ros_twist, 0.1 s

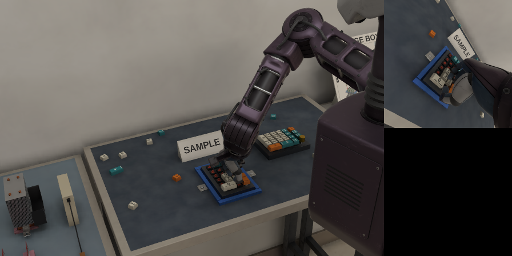R 419 -28 43, -18 -14 -97, 95 -27 -14, 10, tips 14 23 91, 15 55 92, 6 36 62, -8 34 56, -18 33 50. Base. Camera -265 585 758, 69 -50 -52, -60 -80 -4

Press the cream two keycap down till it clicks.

twist: {linear: {x: 0.003, y: 0.004, z: -0.054}, angular: {x: 0.02, y: -0.04, z: -0.11}}
gripper: {position: 0.010}
thumb: {thumb_x: 0.000, thumb_y: 0.000, thumb_z: 0.000}
index: {index_x: 0.000, index_y: 0.000, index_z: 0.000}
middle: {middle_x: 0.000, middle_y: 0.000, middle_z: 0.000}
ring: {ring_x: 0.000, ring_y: 0.000, ring_z: 0.000}
little: {little_x: 0.000, little_y: 0.000, little_z: 0.000}
cmd_vel: {linear: {x: 0.000, y: 0.000}, angular: {z: 0.00}}
